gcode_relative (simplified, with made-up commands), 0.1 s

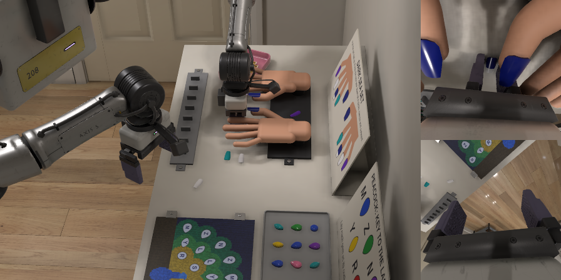R 505 -141 275, 0 0 -100, 0 -100 0, 94. L 405 299 12, 0 0 -100, 52 -85 0, 23. Base. Camera 1234 -853 1232, -46 58 -67, 81 58 -6

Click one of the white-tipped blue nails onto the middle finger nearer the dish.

T2 G91 G1 X0.0 Y0.0 Z0.0 A0.0 B0.0 C0.0 S0.1
